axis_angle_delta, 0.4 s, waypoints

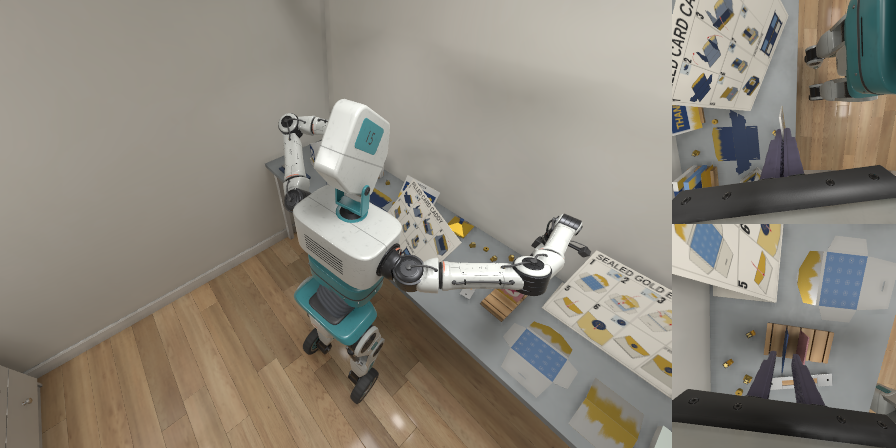R 521 -522 975, 0 0 -100, -98 20 0, 29. L 342 171 1128, 0 0 -100, -100 0 0, 2. Base. Camera -421 -413 1909, 49 49 -72, 68 -73 -3

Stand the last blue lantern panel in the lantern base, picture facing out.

right position: -0.1 0.1 -6.2; rotation: -0.24 0.94 0.25 0.1
left position: 0.0 0.0 0.0; gripper: 0.0
base: 0.0 0.0 0.0
